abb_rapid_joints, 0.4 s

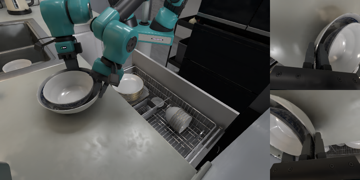R joints -6 52 81 -17 34 84, 780 -187 383, 27 20 -94, -88 -35 -32, 7. L joints -19 71 52 -12 34 33, 869 -55 371, 40 -33 -85, 8 -91 40, 8. Camera 1197 105 708, -73 -8 -68, -16 98 6
T_ROB_R: MoveAbsJ [-5.7,51.6,80.8,-16.8,34.0,83.5], vmax, fine, tool0;
T_ROB_R: g_MoveTo 6.6;
T_ROB_L: MoveAbsJ [-19.3,71.3,52.4,-11.7,34.1,33.2], vmax, fine, tool0;
T_ROB_L: g_MoveTo 8.4;

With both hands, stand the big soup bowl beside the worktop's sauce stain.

T_ROB_R: MoveAbsJ [-5.6,52.0,80.6,-16.9,34.5,83.0], vmax, fine, tool0;
T_ROB_R: g_MoveTo 0.1;
T_ROB_L: MoveAbsJ [-19.2,71.0,53.4,-12.3,32.1,34.6], vmax, fine, tool0;
T_ROB_L: g_MoveTo 0.1;
